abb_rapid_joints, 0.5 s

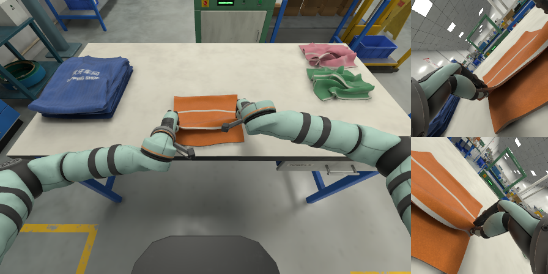R joints 63 48 -61 113 48 -95 107, 554 -116 848, 21 0 -98, 98 -1 21, 1, tips 12 29 105, 16 42 105, 7 42 107. L joints 53 44 -64 122 22 -102 115, 523 99 851, 49 0 -87, -87 0 -49, 0, tips 12 -29 106, 18 -41 105, 3 -42 105. Torso joints 199. Base. Head 0 46. Camera 166 0 1307, 56 0 -83, 0 -100 0
T_ROB_R: MoveAbsJ [62.5,47.5,-61.1,113.0,48.3,-95.0,106.7], vmax, fine, tool0;
T_ROB_R: g_MoveTo 0.9;
T_ROB_R: Set_thumb [12.5,28.6,105.3];
T_ROB_R: Set_index [16.5,42.1,105.0];
T_ROB_R: Set_middle [7.0,42.2,106.6];
T_ROB_L: MoveAbsJ [52.8,44.0,-64.0,122.1,21.8,-101.6,114.8], vmax, fine, tool0;
T_ROB_L: g_MoveTo 0.0;
T_ROB_L: Set_thumb [12.4,-29.2,105.8];
T_ROB_L: Set_index [18.3,-41.3,105.2];
T_ROB_L: Set_middle [3.4,-42.4,105.3];
Set_torso [199.4];
Set_base [0.0,0.0,0.0];
Set_head [0.0,45.7];

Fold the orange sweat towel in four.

T_ROB_R: MoveAbsJ [61.0,47.4,-61.8,114.0,46.8,-95.3,107.7], vmax, fine, tool0;
T_ROB_R: g_MoveTo 0.0;
T_ROB_R: Set_thumb [15.0,52.2,96.1];
T_ROB_R: Set_index [16.2,30.4,99.6];
T_ROB_R: Set_middle [4.6,32.6,101.4];
T_ROB_L: MoveAbsJ [51.5,43.9,-65.8,122.6,19.5,-102.1,116.6], vmax, fine, tool0;
T_ROB_L: Set_thumb [15.4,-54.0,95.6];
T_ROB_L: Set_index [15.9,-27.1,99.1];
T_ROB_L: Set_middle [3.9,-36.9,102.5];
Set_head [0.0,45.6];
